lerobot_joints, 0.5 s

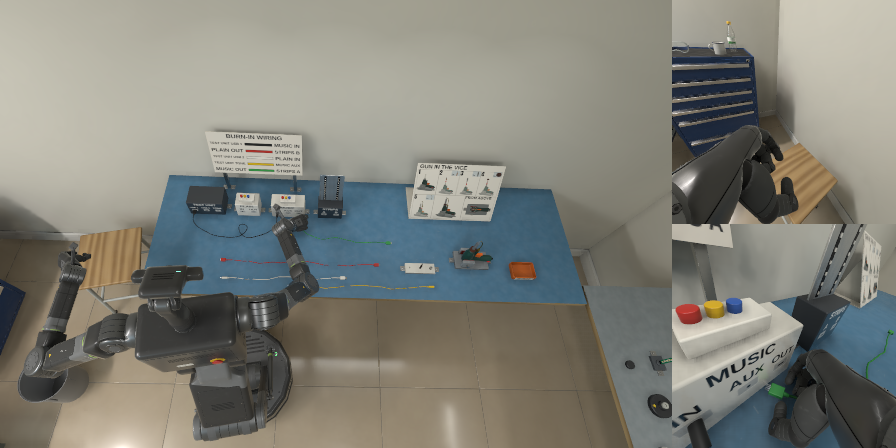R joints 29 28 -28 71 -2 -67 103, 582 -381 -2, 38 12 -92, 31 -95 0, 15, tips 18 26 106, 17 68 108, 7 44 74, -10 40 66, -21 39 60. L joints -12 61 10 110 22 -60 108, 457 521 170, 61 -19 -77, -30 -95 0, 14, tips 17 -27 107, 17 -68 108, 6 -43 74, -10 -40 66, -21 -39 60. Torso joints 367. Base. Camera -386 -327 1710, 47 -13 -87, -17 -98 5
{"right_j1.pos": 28.7, "right_j2.pos": 28.4, "right_j3.pos": -27.9, "right_j4.pos": 71.0, "right_j5.pos": -2.3, "right_j6.pos": -66.9, "right_j7.pos": 102.7, "right_grip.pos": 15, "right_thumb_x.pos": 17.7, "right_thumb_y.pos": 26.0, "right_thumb_z.pos": 106.2, "right_index_x.pos": 17.1, "right_index_y.pos": 67.9, "right_index_z.pos": 107.7, "right_middle_x.pos": 6.5, "right_middle_y.pos": 43.7, "right_middle_z.pos": 74.2, "right_ring_x.pos": -9.7, "right_ring_y.pos": 40.1, "right_ring_z.pos": 66.1, "right_little_x.pos": -21.0, "right_little_y.pos": 39.4, "right_little_z.pos": 59.7, "left_j1.pos": -12.2, "left_j2.pos": 61.0, "left_j3.pos": 9.7, "left_j4.pos": 109.9, "left_j5.pos": 21.8, "left_j6.pos": -60.1, "left_j7.pos": 108.3, "left_grip.pos": 14, "left_thumb_x.pos": 16.8, "left_thumb_y.pos": -26.9, "left_thumb_z.pos": 106.8, "left_index_x.pos": 17.1, "left_index_y.pos": -67.5, "left_index_z.pos": 108.0, "left_middle_x.pos": 6.3, "left_middle_y.pos": -43.5, "left_middle_z.pos": 73.9, "left_ring_x.pos": -9.9, "left_ring_y.pos": -40.1, "left_ring_z.pos": 65.9, "left_little_x.pos": -21.4, "left_little_y.pos": -38.8, "left_little_z.pos": 59.7, "t1.pos": 367.1, "forward.pos": 0.0, "left.pos": 0.0, "turn_left.pos": 0.0}

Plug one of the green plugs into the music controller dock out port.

{"right_j1.pos": 28.2, "right_j2.pos": 28.4, "right_j3.pos": -27.8, "right_j4.pos": 70.8, "right_j5.pos": -2.8, "right_j6.pos": -65.8, "right_j7.pos": 103.3, "right_grip.pos": 13, "right_thumb_x.pos": 17.7, "right_thumb_y.pos": 29.0, "right_thumb_z.pos": 106.2, "right_index_x.pos": 18.1, "right_index_y.pos": 64.9, "right_index_z.pos": 107.7, "right_middle_x.pos": 6.5, "right_middle_y.pos": 43.8, "right_middle_z.pos": 74.3, "right_ring_x.pos": -9.8, "right_ring_y.pos": 40.8, "right_ring_z.pos": 65.8, "right_little_x.pos": -20.7, "right_little_y.pos": 39.4, "right_little_z.pos": 59.9, "left_j1.pos": -12.2, "left_j2.pos": 61.0, "left_j3.pos": 9.7, "left_j4.pos": 109.9, "left_j5.pos": 21.8, "left_j6.pos": -60.1, "left_j7.pos": 108.3, "left_grip.pos": 14, "left_thumb_x.pos": 16.7, "left_thumb_y.pos": -26.4, "left_thumb_z.pos": 106.8, "left_index_x.pos": 17.1, "left_index_y.pos": -67.6, "left_index_z.pos": 107.9, "left_middle_x.pos": 6.3, "left_middle_y.pos": -43.9, "left_middle_z.pos": 73.7, "left_ring_x.pos": -10.0, "left_ring_y.pos": -40.1, "left_ring_z.pos": 65.9, "left_little_x.pos": -21.1, "left_little_y.pos": -38.8, "left_little_z.pos": 59.9, "t1.pos": 367.1, "forward.pos": 0.0, "left.pos": 0.0, "turn_left.pos": 0.0}
